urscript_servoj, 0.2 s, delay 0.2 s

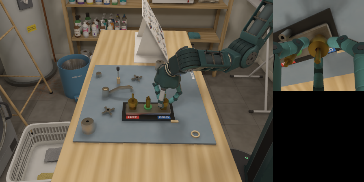R joints -44 25 82 -45 -97 -108, 464 245 73, 6 -6 -100, -78 62 -8, 37, tips 0 -27 151, 23 13 152, -23 13 152. Torso joints 815. Base. Camera 390 1001 680, 19 -78 -60, -97 -25 1
servoj([-0.7633, 0.4330, 1.4338, -0.7811, -1.6909, -1.8779])
rq_move(191)
set_thumb([0.000, -0.027, 0.151])
set_index([0.023, 0.013, 0.152])
set_middle([-0.023, 0.013, 0.152])
set_torso([0.815])
set_base([0.000, 0.000, 0.0000])

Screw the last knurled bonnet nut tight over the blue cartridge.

servoj([-0.6514, 0.2473, 1.7233, -0.3271, -1.2589, -2.7167])
rq_move(194)
set_thumb([0.000, -0.026, 0.151])
set_index([0.022, 0.012, 0.151])
set_base([0.000, 0.000, 0.0001])
